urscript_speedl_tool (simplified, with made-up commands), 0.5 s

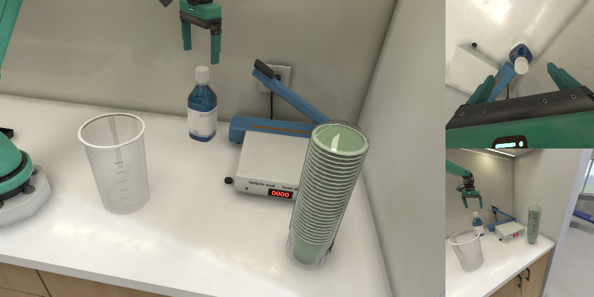R -48 290 811, 1 100 0, -63 0 78, 110. Camera 553, 2 59 80, 100 -3 0

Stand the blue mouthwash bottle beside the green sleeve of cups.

speedl(in_tool([-0.009, 0.007, 0.113, 0.00, 0.00, -0.02]), a=5)
rq_move(98)
